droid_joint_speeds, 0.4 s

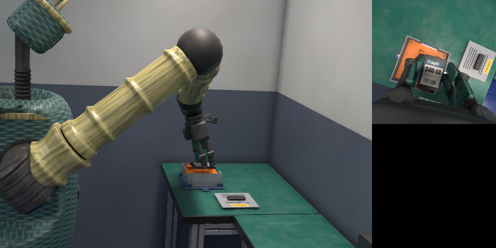R joints 130 3 63 104 108 62 89, 645 210 896, 31 0 -95, 3 -100 2, 53. Torso joints 443. Base. Camera 146 -1425 1430, 24 94 -23, 97 -23 6

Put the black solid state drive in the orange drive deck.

[-0.03, -0.13, -0.03, -0.10, -0.01, -0.01, 0.21, 0.62, 0.000, 0.000, 0.000, 0.000]
